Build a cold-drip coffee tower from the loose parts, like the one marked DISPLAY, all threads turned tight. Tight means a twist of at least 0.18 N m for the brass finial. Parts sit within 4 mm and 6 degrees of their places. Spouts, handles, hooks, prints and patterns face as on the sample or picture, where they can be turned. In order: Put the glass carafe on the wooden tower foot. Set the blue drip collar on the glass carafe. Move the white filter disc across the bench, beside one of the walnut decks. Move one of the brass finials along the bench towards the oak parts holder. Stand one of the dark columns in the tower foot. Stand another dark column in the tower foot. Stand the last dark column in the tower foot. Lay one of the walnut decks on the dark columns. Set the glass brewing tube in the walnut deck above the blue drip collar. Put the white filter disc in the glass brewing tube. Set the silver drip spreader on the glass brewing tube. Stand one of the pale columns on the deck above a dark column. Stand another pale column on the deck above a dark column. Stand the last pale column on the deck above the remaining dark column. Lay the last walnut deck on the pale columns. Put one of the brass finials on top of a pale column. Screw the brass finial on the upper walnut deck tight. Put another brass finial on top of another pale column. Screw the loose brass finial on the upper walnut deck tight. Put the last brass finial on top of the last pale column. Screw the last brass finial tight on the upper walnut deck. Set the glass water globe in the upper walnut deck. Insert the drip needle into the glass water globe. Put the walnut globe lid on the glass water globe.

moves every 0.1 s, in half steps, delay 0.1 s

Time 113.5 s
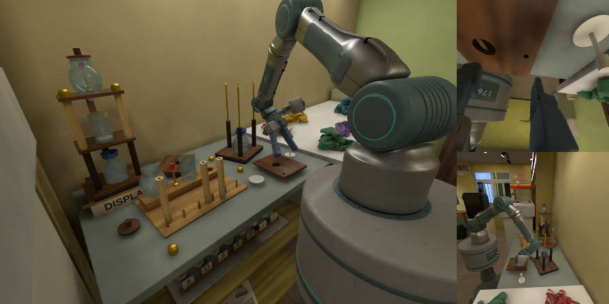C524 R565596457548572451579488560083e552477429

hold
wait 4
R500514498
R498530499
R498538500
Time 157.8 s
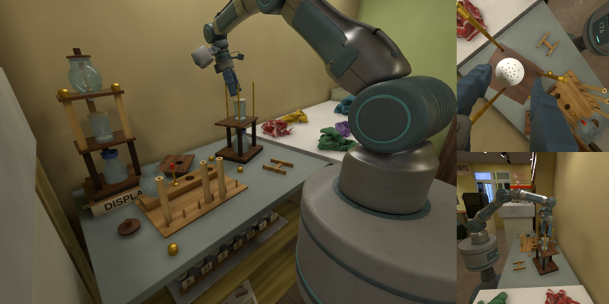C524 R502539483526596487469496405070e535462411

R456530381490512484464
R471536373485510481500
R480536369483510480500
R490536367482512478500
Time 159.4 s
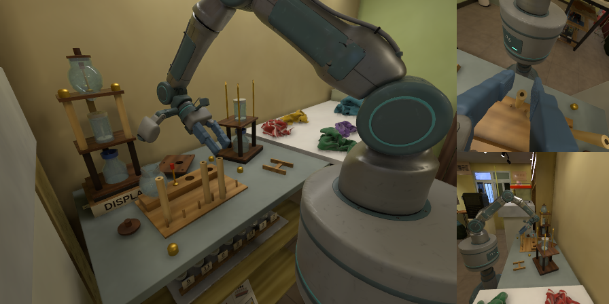C524 R489566396558563449434501425034e511463389

R502498500
hold
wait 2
R501514498
R502534500
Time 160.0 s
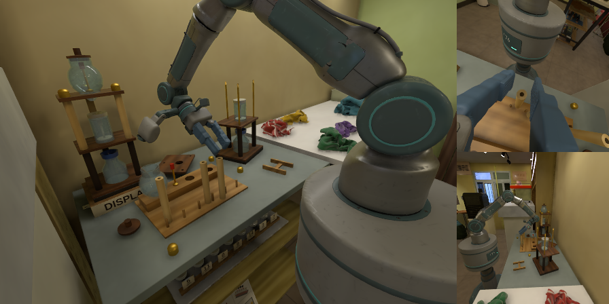C524 R489566396558563449433501426034e511463389

R502544500499498502500
R502544500
R501534498
R502522500502500500496
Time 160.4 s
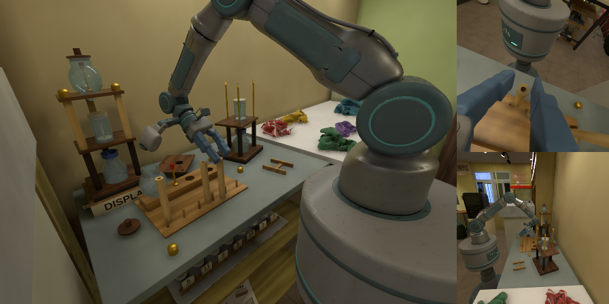C524 R488573396558563449434500425034e508467391

R504508501
R507500502
R507498502
hold
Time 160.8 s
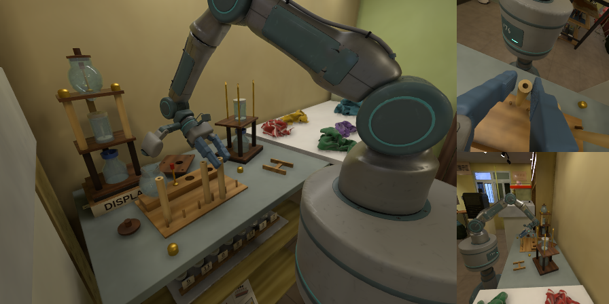C524 R489578397558564449434500425030e507469392

hold
R501498498500500500480
hold
hold
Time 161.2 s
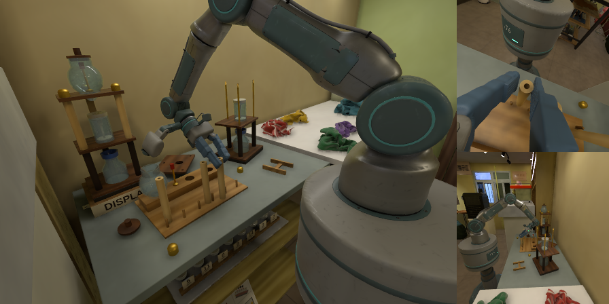C524 R489578397558564449434500425026e507469392

hold
hold
hold
R502478500
R504458499
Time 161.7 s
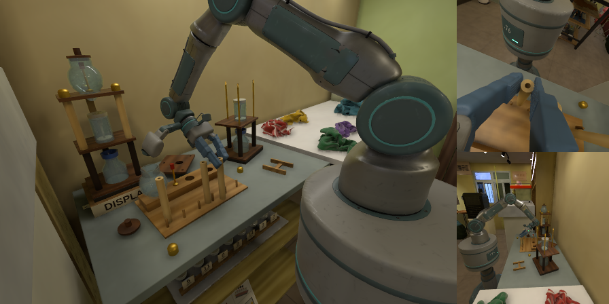C524 R489578397558564449434501425020e507469392

R507444502499494502500
R509436512499484502500
R516422533500470500500
R524410556500460500500
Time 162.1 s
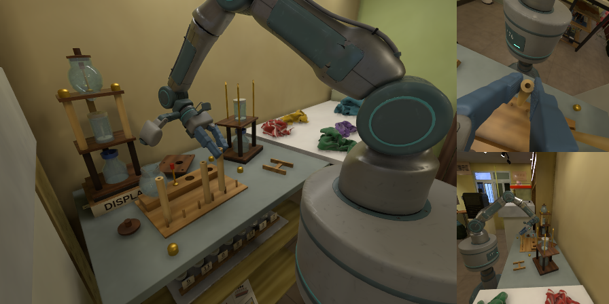C524 R490568398560564452438499422020e511463389

R532402572500454500500
R537400584502454500500
R537398590502454500500
R537398594502454500500
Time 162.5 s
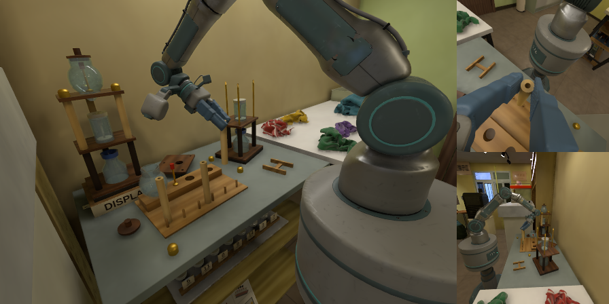C524 R494551411570565470461499408020e517455385

R536400594502456500500
R535400592501456498500
R533400593501456498500
R534400595503458497500
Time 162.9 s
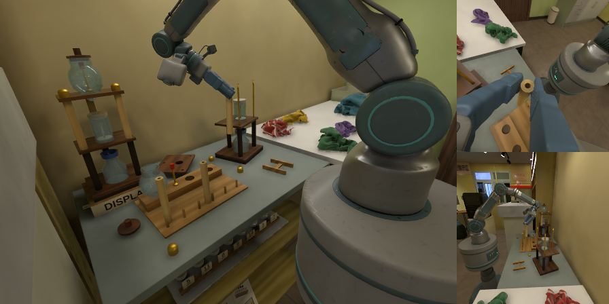C524 R502527433575566496496499400020e525448383

R534398595504458499500
R533398593504458499500
R533400591503456497500
R530406587503458497500
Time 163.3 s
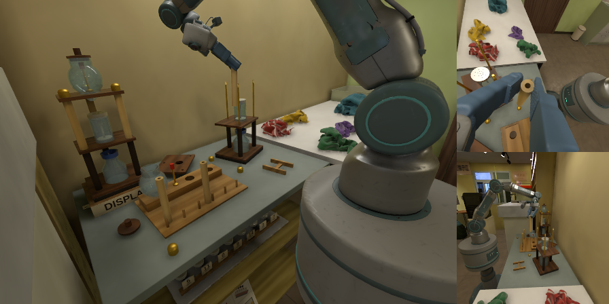C524 R508506453573566520527500404020e533443380

R525418578503462497500
R520432565503466497500
R513454546501472498500
R507472529500478498500
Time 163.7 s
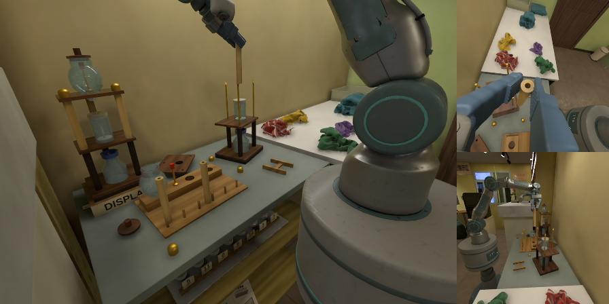C524 R513489470565565540552500415020e540439379

R503488514500486498500
R503496503
R502498500502500500500
hold
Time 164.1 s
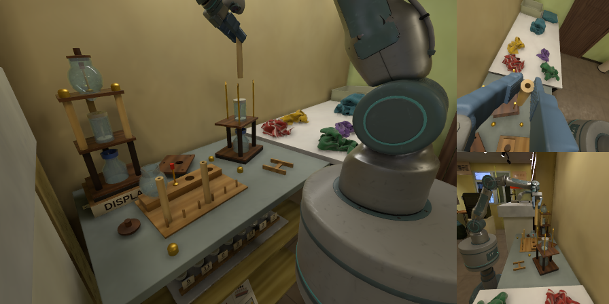C524 R514486474561564546561499421020e542437377

hold
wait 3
R506498499
hold
hold
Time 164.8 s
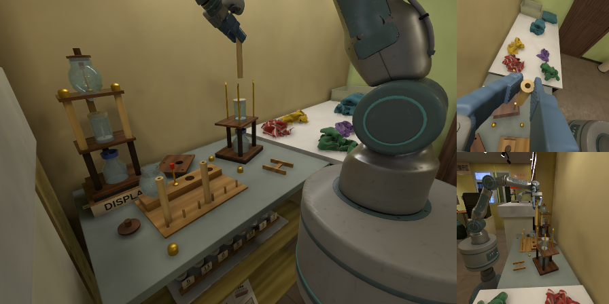C524 R514486474562564546561499421020e542437377

hold
R497504503
R492510510
R491514513
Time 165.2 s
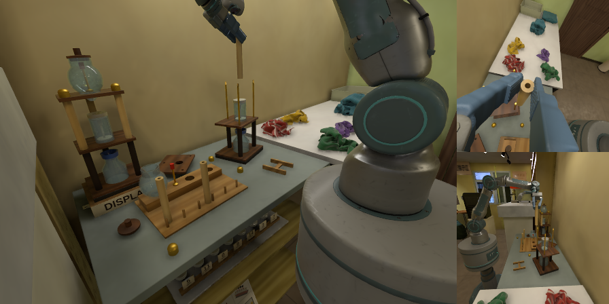C524 R513487474562564546561499421020e542438378

R494512510
R499510502
R502508500
hold
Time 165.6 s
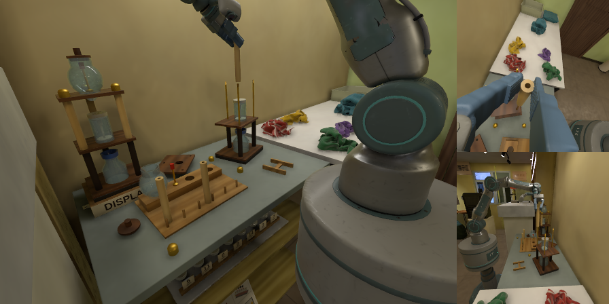C524 R512490476562564546561499420020e540439380

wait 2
R501500498
R501502498499500502500
R501504498
R504504499
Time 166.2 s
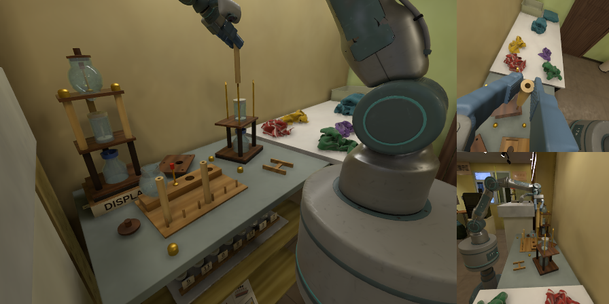C524 R511491476561564546561499421020e540440380

R503506497
R503506497
R501506498
R504506499
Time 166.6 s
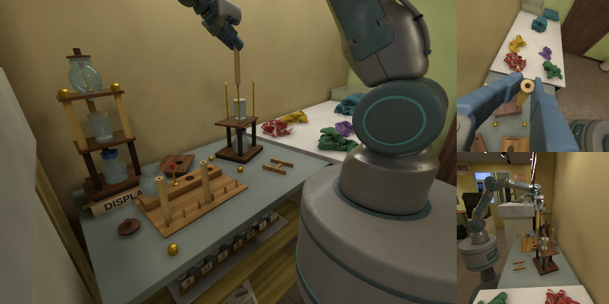C524 R511492476561564546561499421020e540440380

R504506499
R503506497
R503506497
R503506497
